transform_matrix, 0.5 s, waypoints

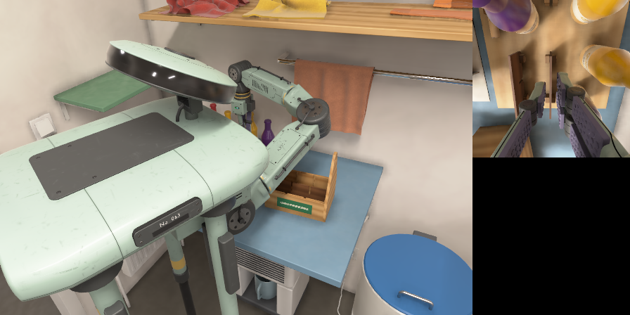R 577 357 150, 0 0 -100, 93 36 0, 14. Base. Camera -157 -571 817, 49 67 -56, 78 -63 -6
matrix: -0.357 0.934 0.004 0.577 0.934 0.357 0.003 0.357 0.001 0.004 -1.000 0.150; gripper: 0.014
base: 0.000 0.000 0.000

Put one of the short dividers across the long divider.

matrix: -0.348 0.937 0.002 0.577 0.937 0.348 0.001 0.357 0.000 0.003 -1.000 0.073
